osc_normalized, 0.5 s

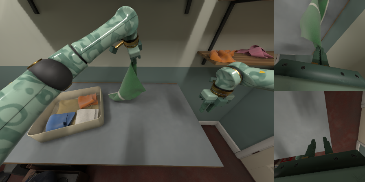R 454 -355 178, 0 0 -100, -1 -100 0, 26. L 650 14 359, 49 -10 -87, 85 30 44, 3. Base. Head 0 40. Camera 153 0 559, 77 0 -64, 0 -100 0

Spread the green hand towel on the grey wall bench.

[0.000, 0.000, 0.000, 0.000, 0.000, 0.000, 0.53, 0.000, 0.000, 0.000, 0.000, 0.000, 0.000, 0.98, 0.000, 0.000, 0.000, 0.000, 0.000]
